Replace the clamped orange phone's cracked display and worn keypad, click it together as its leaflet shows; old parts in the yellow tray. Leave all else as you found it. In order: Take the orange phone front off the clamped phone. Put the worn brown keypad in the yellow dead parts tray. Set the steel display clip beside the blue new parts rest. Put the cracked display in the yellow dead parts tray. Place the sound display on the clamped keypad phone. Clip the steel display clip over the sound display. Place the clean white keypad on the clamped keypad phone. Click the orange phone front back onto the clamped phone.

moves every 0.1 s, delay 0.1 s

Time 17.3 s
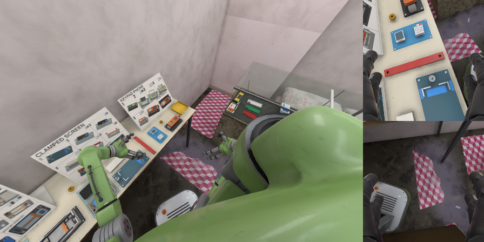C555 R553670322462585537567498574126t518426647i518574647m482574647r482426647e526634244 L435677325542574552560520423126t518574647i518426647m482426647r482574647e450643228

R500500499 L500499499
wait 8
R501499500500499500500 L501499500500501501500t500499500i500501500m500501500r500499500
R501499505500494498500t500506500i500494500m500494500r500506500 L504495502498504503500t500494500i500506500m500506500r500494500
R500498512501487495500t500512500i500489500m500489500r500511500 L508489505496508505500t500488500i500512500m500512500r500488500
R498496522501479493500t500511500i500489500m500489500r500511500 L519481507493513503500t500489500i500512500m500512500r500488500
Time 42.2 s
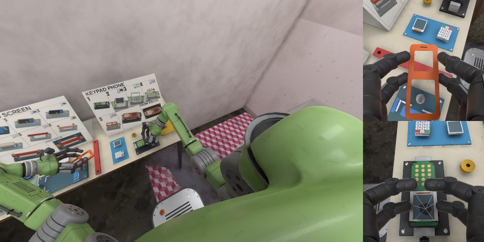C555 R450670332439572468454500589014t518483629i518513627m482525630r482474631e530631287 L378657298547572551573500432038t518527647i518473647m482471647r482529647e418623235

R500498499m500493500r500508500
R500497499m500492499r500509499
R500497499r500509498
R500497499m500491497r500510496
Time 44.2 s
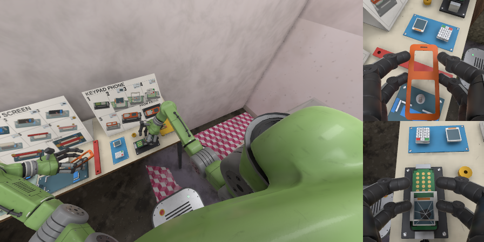C555 R447666330439572468454501589031t518476631i518524630m482525630r482475631e529630286 L378657298547572551573500432038t518527647i518473647m482471647r482529647e418623235

R458499477500501501500
R457501477
R463510480r500515492
R471519484m500485492
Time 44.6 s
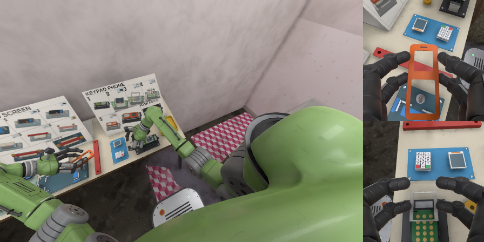C555 R428668320438572468455501589032t518476631i518524630m482525630r482474630e522630286 L378657298547572551573500432038t518527647i518473647m482471647r482529647e419623235

R483524490r500516492
R494524496501501500500m500484493
R500520499
R501514499t500497500i500504500m500487493r500513493
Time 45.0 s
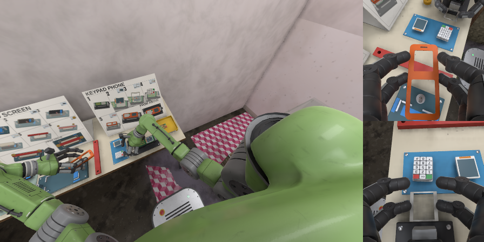C555 R423677317439572469455501589032t518476631i518524630m482525630r482475630e520631286 L378657298547572551573500432038t518527647i518473647m482471647r482529647e419623235

R502507499t500493500i500508500m500492494r500508494
R502502500m500493495r500507495
Rm500494495r500506495
R501500500m500495497r500505497
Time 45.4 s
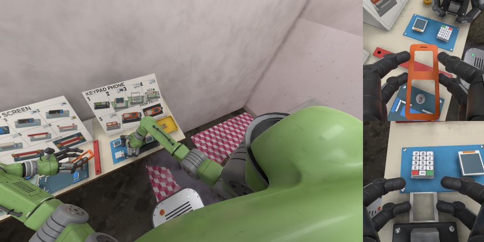C555 R423680317438572469455500589045t518470631i518531631m482525628r482474629e520633286 L378657298547572551573500432038t518527647i518473647m482471647r482529647e419623235

Rm500496498r500504498
Rm500497499
Rm500499499r500502499
Rm500499500r500501500
Rm500501501r500500501
